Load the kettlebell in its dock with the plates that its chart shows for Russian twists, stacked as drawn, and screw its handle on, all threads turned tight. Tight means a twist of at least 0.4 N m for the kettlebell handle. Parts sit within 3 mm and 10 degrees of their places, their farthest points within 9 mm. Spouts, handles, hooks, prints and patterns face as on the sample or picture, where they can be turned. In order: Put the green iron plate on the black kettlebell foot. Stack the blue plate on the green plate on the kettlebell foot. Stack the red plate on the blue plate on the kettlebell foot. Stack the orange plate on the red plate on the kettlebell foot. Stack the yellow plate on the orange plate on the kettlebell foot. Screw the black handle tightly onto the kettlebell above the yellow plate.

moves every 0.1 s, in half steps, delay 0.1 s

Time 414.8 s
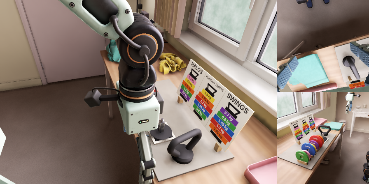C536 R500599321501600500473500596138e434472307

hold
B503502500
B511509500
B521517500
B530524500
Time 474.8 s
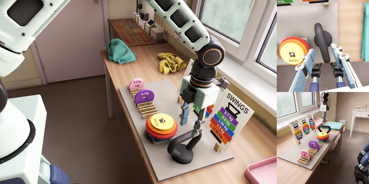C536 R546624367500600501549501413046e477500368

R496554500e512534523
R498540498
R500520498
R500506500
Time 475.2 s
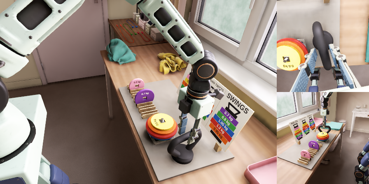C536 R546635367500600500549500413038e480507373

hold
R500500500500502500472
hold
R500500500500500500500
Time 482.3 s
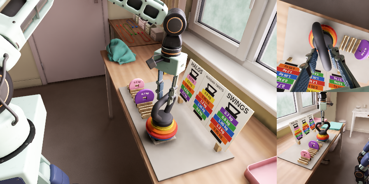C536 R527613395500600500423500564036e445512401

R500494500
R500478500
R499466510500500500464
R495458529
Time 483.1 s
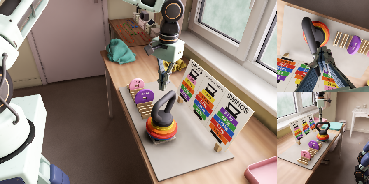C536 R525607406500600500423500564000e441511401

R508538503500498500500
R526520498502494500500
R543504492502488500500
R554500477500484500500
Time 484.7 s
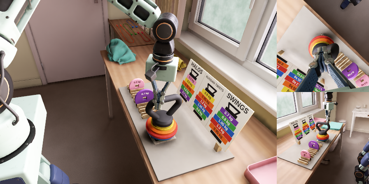C536 R517614387501600500403501523000e439503396

R480502570500480502500
R503502572500480502500
R526500568500482500500
R548500558500482500500
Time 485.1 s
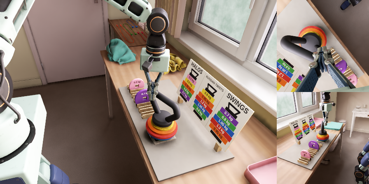C536 R517614402500600500400500508000e437506399

R562500536502482500500
R572502517502480500500
R576502495502480500500
R568502472502482500500
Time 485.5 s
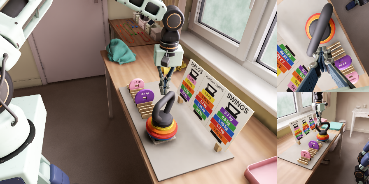C536 R531614407499600499400499494000e450512399

R554500451502482498500
R536498436502482498500
R515500428500482498500
R493500426500480500500
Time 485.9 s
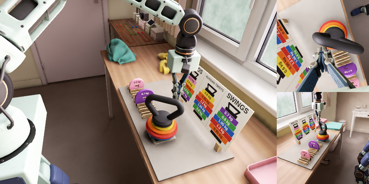C536 R540614394500600500402500480000e458511394

R468500435500480500500
R449500449500482500500
R435500468498482500500
R428500487498482500500
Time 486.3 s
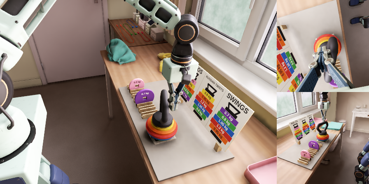C536 R529614383500600501406500466000e453502391

R431500513498482500500
R435500534498480500500
R449500553500480500500
R464502568500480502500
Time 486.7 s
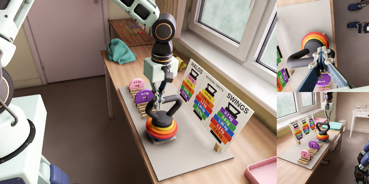C536 R516615389501600500412501453000e442497391

R491502573500482502500
R515502571500482502500
R534500561500482502500
R553500549500482500500
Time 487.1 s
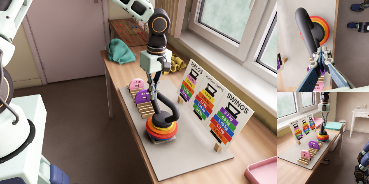C536 R518615403500600499419499441000e442502394

R567502532502480500500
R573502507502480500500
R573500481502482498500
R563500462502482498500
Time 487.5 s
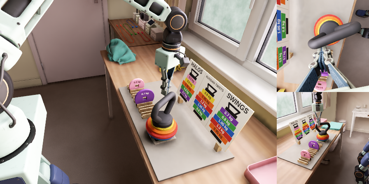C536 R532615406499600499429499430000e454508395

R549500443502482498500
R530500431502480500500
R503500429500480500500
R480500432500482500500
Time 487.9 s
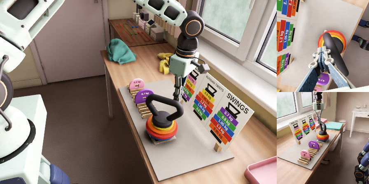C536 R540615394500600500438500421000e460508391

R460500439500482498500
R443500453500482500500
R433500476498482500500
R428500499498480500500
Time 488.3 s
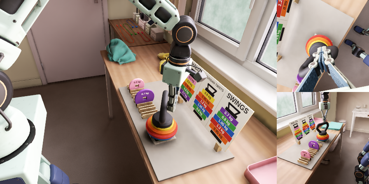C536 R528615383500600501451501413000e454497385

R432500520498482500500
R439500540498482502500
R460500546498484502500
R476500540500488502500
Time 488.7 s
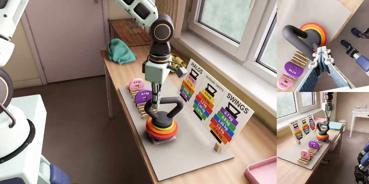C536 R516615388501600500462501407000e446493384

R488500525500494500500
R497500510500498500500
hold
hold
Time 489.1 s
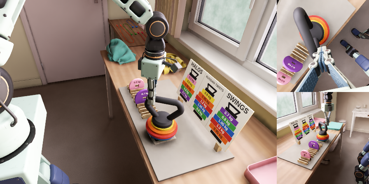C536 R514615393500600500466500406000e443493386

hold
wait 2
R502502502
hold
hold
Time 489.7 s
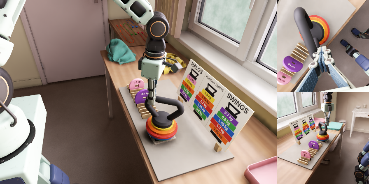C536 R514615393500600500466500406000e444493386

hold
R500478498
R506458495500500500540
R532454503500500500540
